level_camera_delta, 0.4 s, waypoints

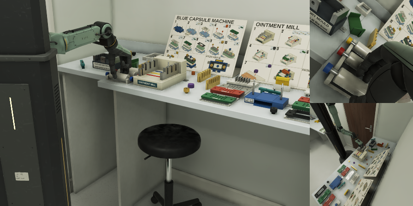R -175 496 1744, 1 100 1, 57 -1 82, 40, tips 19 25 148, 30 87 150, 8 83 149, -14 48 80. Base. Camera 533, 0 35 94, 100 1 0

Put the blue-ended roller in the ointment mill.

R500503501499500501493t500504500i500495500m500501500r500500499 B500500500
